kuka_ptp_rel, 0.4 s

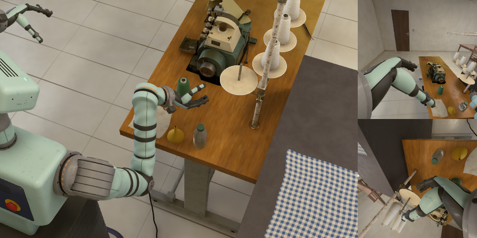R joints 32 11 5 127 106 123 -13, 512 -381 300, 71 -69 17, 15 -9 -98, 70, tips 13 -2 105, 18 80 105, 3 80 105. L joints 113 70 -39 131 -127 105 -87, 374 57 559, 25 -70 -67, -96 -29 -5, 81, tips 13 10 103, 18 -89 104, 3 -89 105. Torso joints 224. Camera -363 -681 1530, 51 23 -83, 39 -92 -1

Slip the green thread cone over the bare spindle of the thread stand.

R: PTP_REL {A1 -2.61, A2 7.60, A3 -12.03, A4 -7.74, A5 7.83, A6 -2.29, A7 -26.76}
R: GRIP(69.9)
L: PTP_REL {A1 -0.14, A2 0.08, A3 0.04, A4 0.03, A5 0.02, A6 -0.08, A7 -0.01}
